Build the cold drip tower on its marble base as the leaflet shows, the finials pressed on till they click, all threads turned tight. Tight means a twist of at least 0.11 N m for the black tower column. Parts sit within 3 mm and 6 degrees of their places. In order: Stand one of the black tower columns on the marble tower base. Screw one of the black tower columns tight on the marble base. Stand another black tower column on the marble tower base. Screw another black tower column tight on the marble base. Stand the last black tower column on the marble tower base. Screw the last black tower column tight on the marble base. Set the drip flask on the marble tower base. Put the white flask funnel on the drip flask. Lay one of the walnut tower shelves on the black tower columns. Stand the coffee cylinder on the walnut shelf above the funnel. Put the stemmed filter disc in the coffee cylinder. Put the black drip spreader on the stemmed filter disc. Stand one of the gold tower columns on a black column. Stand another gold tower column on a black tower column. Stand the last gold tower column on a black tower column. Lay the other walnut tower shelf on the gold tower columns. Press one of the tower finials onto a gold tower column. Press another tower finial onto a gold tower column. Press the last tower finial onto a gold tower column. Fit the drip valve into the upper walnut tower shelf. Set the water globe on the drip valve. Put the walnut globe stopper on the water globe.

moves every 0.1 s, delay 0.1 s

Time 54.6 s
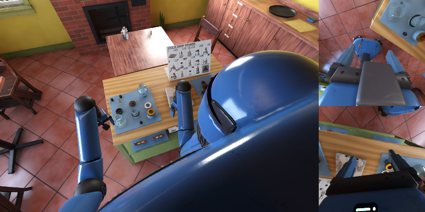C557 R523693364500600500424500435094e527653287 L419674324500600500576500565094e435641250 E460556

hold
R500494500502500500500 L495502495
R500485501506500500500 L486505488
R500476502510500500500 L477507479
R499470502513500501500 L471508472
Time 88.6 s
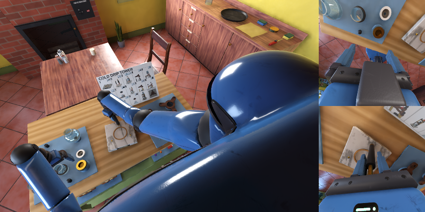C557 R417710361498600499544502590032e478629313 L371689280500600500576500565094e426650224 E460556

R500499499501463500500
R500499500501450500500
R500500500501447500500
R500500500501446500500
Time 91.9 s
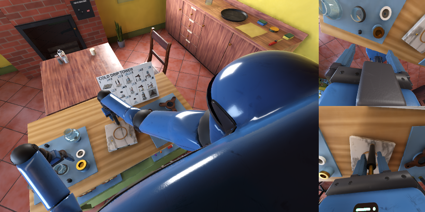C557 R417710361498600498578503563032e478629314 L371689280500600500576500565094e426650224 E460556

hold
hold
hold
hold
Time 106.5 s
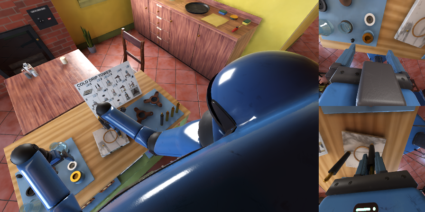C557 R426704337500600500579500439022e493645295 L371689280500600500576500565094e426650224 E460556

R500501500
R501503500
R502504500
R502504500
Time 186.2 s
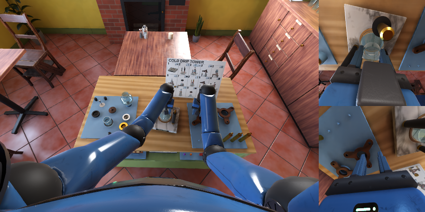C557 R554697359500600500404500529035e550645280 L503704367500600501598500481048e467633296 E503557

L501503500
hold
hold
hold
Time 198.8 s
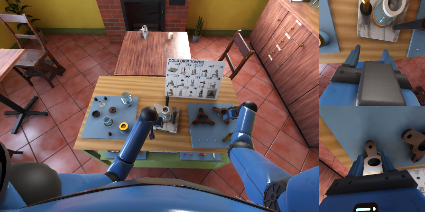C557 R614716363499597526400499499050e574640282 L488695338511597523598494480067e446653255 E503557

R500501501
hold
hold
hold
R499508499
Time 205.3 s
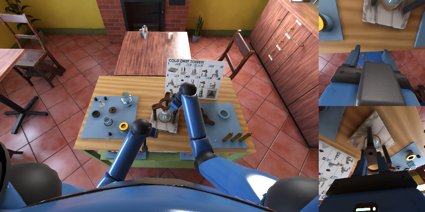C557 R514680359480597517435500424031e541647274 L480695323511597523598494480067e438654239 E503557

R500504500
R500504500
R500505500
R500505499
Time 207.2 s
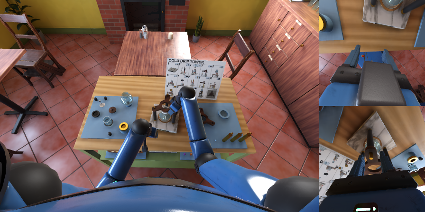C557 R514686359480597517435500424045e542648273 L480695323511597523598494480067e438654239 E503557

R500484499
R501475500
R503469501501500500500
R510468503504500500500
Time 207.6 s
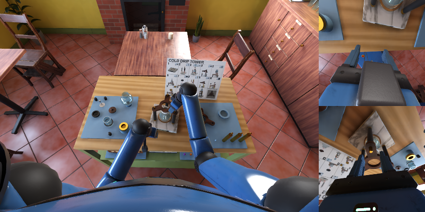C557 R514678359480596518435501424045e542647274 L480695323511597523598494480067e438654239 E503557

R521472506508500501500
R530476508510500501500
R534477509511500501500
R532480508511500501500
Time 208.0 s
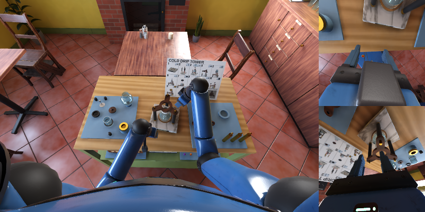C557 R526664362479592532435511425045e546648273 L480695323511597523598494480067e438654239 E503557

R527483507510500501500
R518488505507500500500
R507495502
R500499501501500500500
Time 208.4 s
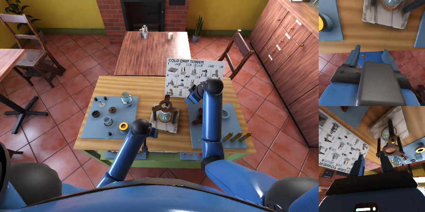C557 R534659364478588541435518426045e548648272 L480695323511597523598494480067e438654239 E503557

R499500500
hold
B500502499
B500510495
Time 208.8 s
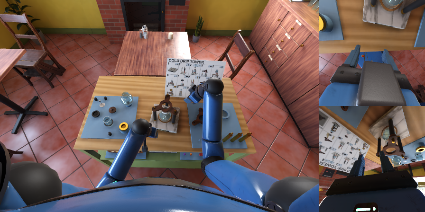C557 R534659364478588542435518426045e548649271 L480695323511597523598494480067e438654239 E503557

B500520490
B500530484
B500538480
B500545477
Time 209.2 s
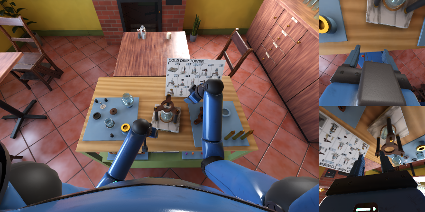C557 R534659364477588542435518426045e549649272 L480695323511597523598494480067e439654239 E503557

B500550474
B501553472
B501554471
B501552472
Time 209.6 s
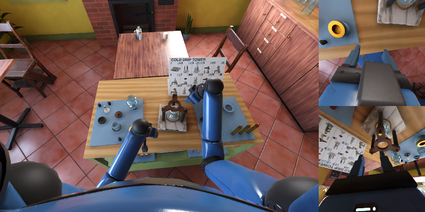C557 R534659364478588542435518426045e548649272 L480695323511597523598494480067e438654240 E503557

B500549474
B500544477
B500537481
B500528485
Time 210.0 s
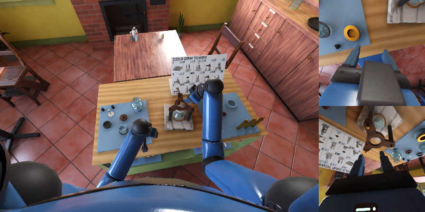C557 R535659364478588542435519426045e550649272 L481695323511597523598493480067e440654239 E503557

B500518490
B500508495
hold
hold
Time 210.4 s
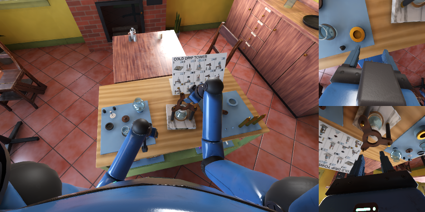C557 R535659364478588541435518426045e549649271 L481695323511597523598493480067e439654239 E503557

hold
hold
hold
hold
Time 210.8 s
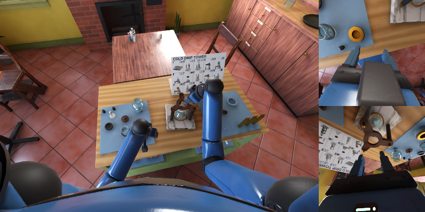C557 R534659364478588542435518426045e548649272 L480695323511597523598494480067e438654239 E503557

hold
hold
L489502504498500501500
L475505508496499502500
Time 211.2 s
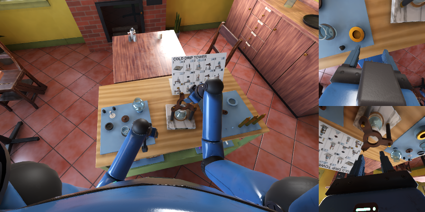C557 R534659364478588542435518426045e548649272 L478696324510597522598494480067e438654240 E503557

L464507512495499502500
L457509515493499503500
L454510516493498504500
L454510516493498504500
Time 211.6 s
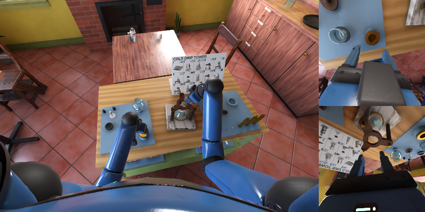C557 R534659364478588542435518426045e549649272 L463699329507599514598495482067e441654243 E503557

L455509516492499504500
L456508515493499504500
L463507512494499504500
L473505509496499503500
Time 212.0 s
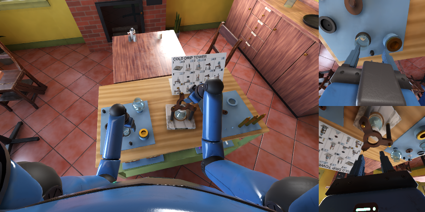C557 R534659364478588542435518426045e548649271 L443703335502600503599498484067e441654253 E503557

L485502505498499502500
hold
hold
hold
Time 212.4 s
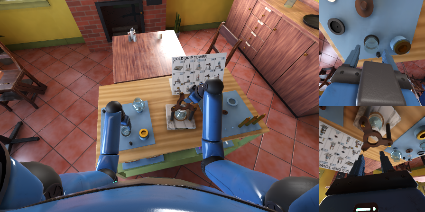C557 R534659364478588541435518426045e548649271 L438704337500600500599500485067e441653257 E503557

L500508500
L500517499
L499521499
L499521499
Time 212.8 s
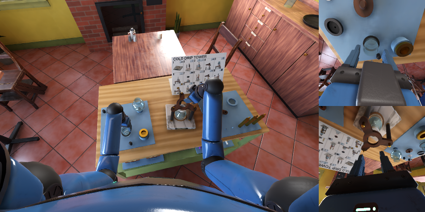C557 R534659364478588541435518426045e548649271 L438710337500600500599500485067e441653257 E503557

L500518499
L500513499
L500507499
hold
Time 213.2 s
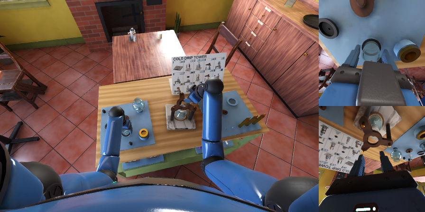C557 R534659364478588542435518426045e548649271 L437716337500600500599500485067e440653257 E503557

hold
hold
L500499500500500501478
hold
L500500500
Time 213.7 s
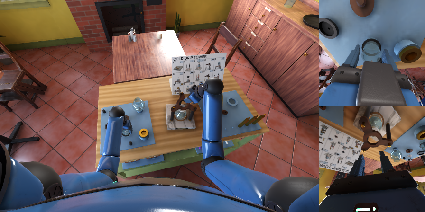C557 R534659364478588542435518426045e548649271 L438716336499600500599501485067e441653257 E503557

hold
hold
hold
hold
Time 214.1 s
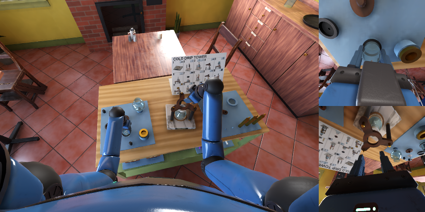C557 R534659364478588542435518426045e548649271 L437716336499600500599501485050e441653257 E503557

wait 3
R512503499499496498500 L500486500
R526507497498492495500 L500472500
R539510496498490493500 L502460500501500500500
R546512496497488492500 L504453500503500500500
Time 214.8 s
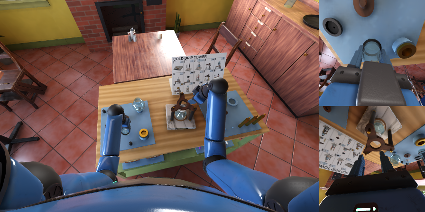C557 R545662363479590537444521419045e552648272 L438705336499600501599501485050e441653256 E503557

R550512496497486491500 L510450500507500499500
R550512495497486490500 L518452501511500499500
R550513495497486490500 L528458505510500499500
R550513495497486490500 L536465510508501498500
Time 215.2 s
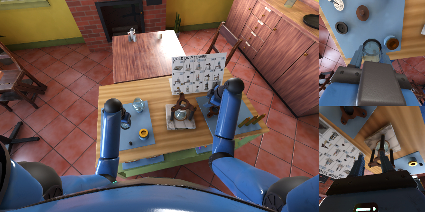C557 R567668362485594529467523409045e558647275 L446685338500599515599502485050e441654254 E503557

R551513496497486490500 L543474515505501497500
R551513496496486490500 L547481517503500496500
R551513496496486490500 L548485518501500496500
R551513496497485490500 L548486518500501497500
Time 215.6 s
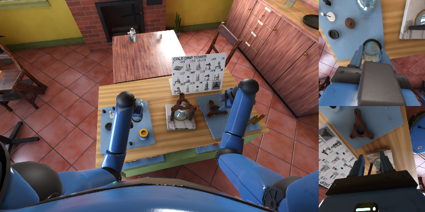C557 R590674360493597521491521403045e565644278 L465675345504598520599499485050e446652263 E503557

R551512496497485490500 L548486517500501497500
R551512496497486490500 L548486517500500497500
R551512496497486490500 L548487517499500498500
R551512496497486490500 L548487517499500498500
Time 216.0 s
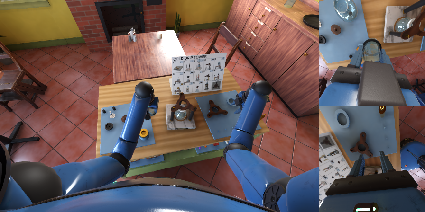C557 R613680358503599516516516403045e572641282 L487669353507598519599496484050e455647276 E503557

R551512497497486490500 L548486518500500498500
R551511497498486490500 L547486518499501498500
R551511497498486490500 L546486518497501500500
R549511497497486490500 L546487518495500501500
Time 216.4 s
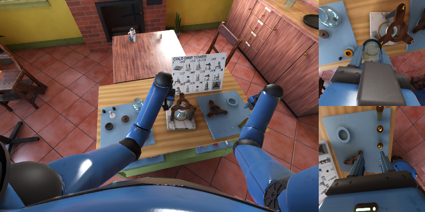C557 R633685357513598514536509407045e579637284 L506664360509598517599494484050e463641285 E503557

R543510498498488491500 L546488519493500503500
R534508498498490493500 L544491519491500504500
R519503499499494496500 L536501516492500504500
L527511512494500504500
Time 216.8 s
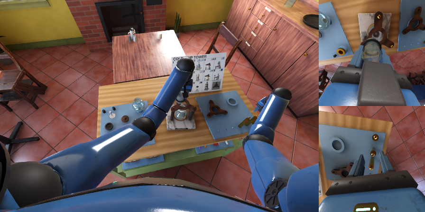C557 R650689356521597513553500415045e587631287 L527661369503600503599498485050e481620303 E503557

R499499500 L514518506496500502500
L503520502499500500500
L499513500
L498504499
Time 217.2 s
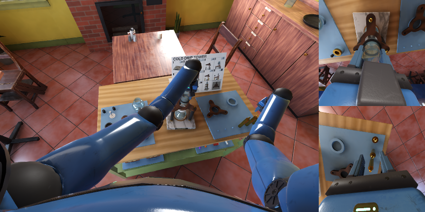C557 R651689356522597514553500415045e587631287 L531668371500600500599500485050e485614306 E503557

hold
L500500500
hold
hold
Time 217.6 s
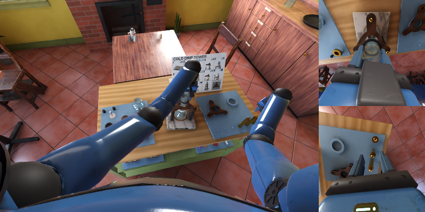C557 R650689356522597514553500415045e587631287 L531669371501600500599499485050e484614306 E503557

L499501500500500501500
L499503500
L500504500
L500504500
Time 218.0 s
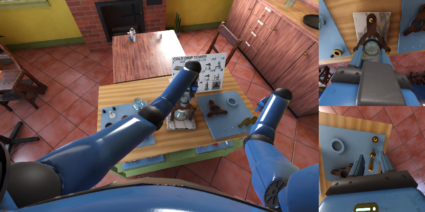C557 R651689356522597514553500415045e587631287 L531670371500600500599500485050e485614306 E503557

L500504500500500501500
L500504500
L500504500
L499504500
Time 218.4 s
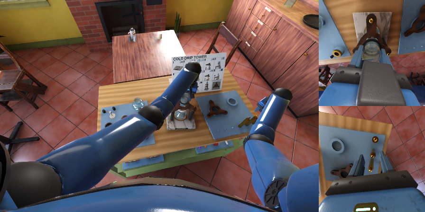C557 R650689356522597514553500415045e587631287 L531672371499600500599501485050e485613306 E503557

L499504500
L500505499
L500505499
L500505500
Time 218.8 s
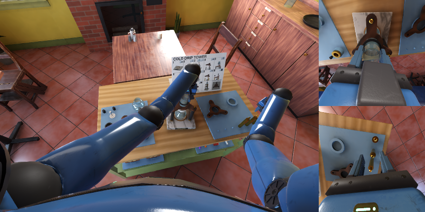C557 R651689356522597514553500415045e587631287 L531675371499600500599501485050e485613306 E503557

L500504500
L500504500
L500505500
L500504500
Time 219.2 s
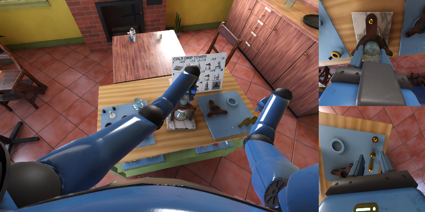C557 R651689356522597514553500415045e587631287 L531677371499600500599501485050e485613306 E503557

L500504500
L500505499
L500504500
L500504500
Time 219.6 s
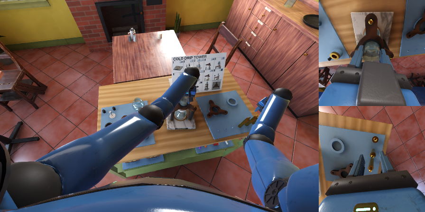C557 R651689356522597514553500415045e587631287 L531679371499600500599501485050e485612307 E503557

hold
hold
L499500499500500500513
hold
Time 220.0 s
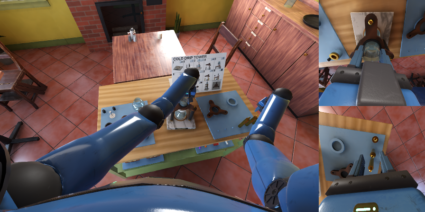C557 R651689356522597514553500415045e587631287 L531680372499600500599501485050e486612307 E503557

hold
L500500500
hold
hold
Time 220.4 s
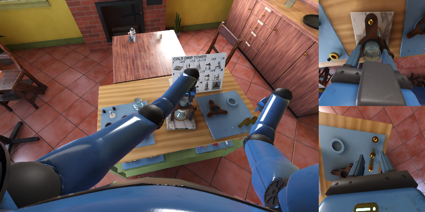C557 R651689356522597514553500415045e587631287 L531680371499600500599501485063e485612307 E503557

L500497500
L500486500
L499475499
L496466499
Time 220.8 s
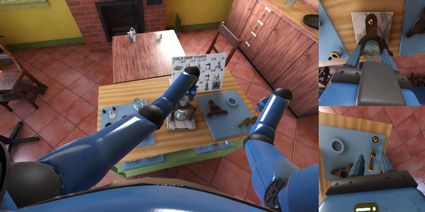C557 R651689356522597514553500415045e587631287 L531676372499600500599501485063e485613307 E503557

L490464499
L479476500
L467493500500500500500
L457507500
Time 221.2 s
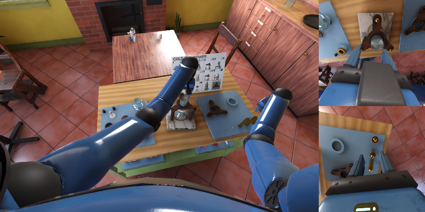C557 R650689356522597514553500415045e587631287 L522664371499600501599501485063e480619305 E503557

L452515501
L451518500
L451519500
L451519500
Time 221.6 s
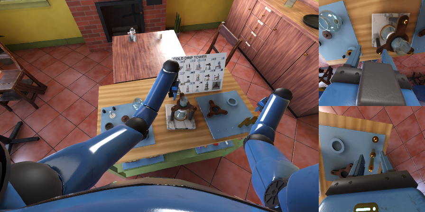C557 R651689356522597514553500415045e587631287 L501671371500600500599500485063e468630300 E503557

L452518500
L452518500
L451518500
L451519500
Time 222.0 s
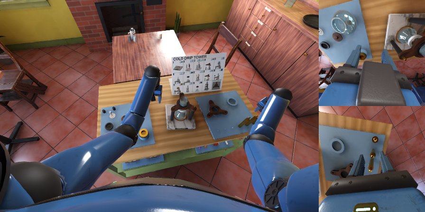C557 R651689356522597514553500415045e587631287 L481679371500600500599500485063e459635297 E503557

L451519500
L452518500
L452518500
L451518499
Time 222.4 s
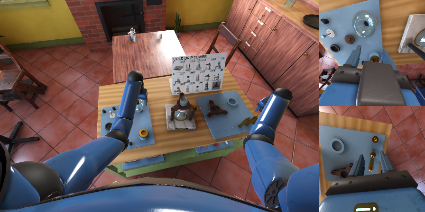C557 R651689356522597514553500415045e587631287 L457688371500600500599500485063e447640292 E503557

L451517500
L452518500
L452518500
L451518500
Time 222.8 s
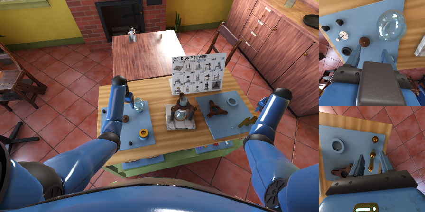C557 R651689356522597514553500415045e587631287 L438695371500600500599500485063e441641291 E503557

L452518500
L453517500
L455516500
L462513500
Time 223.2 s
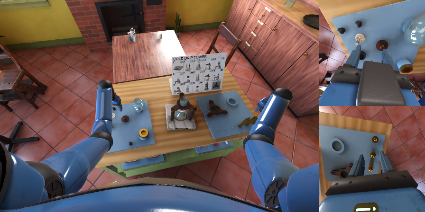C557 R651689356522597514553500415045e587631287 L416704371500600500599500485063e433640292 E503557

L472510500
L485505500
hold
hold
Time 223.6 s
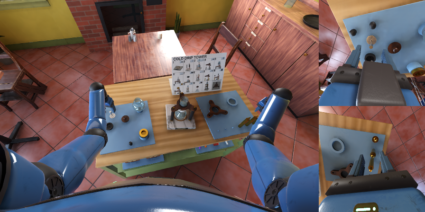C557 R651689356522597514553500415045e587631287 L406707371500600500599500485063e428638294 E503557

hold
L500507500500499499467
L499514500
L498515500
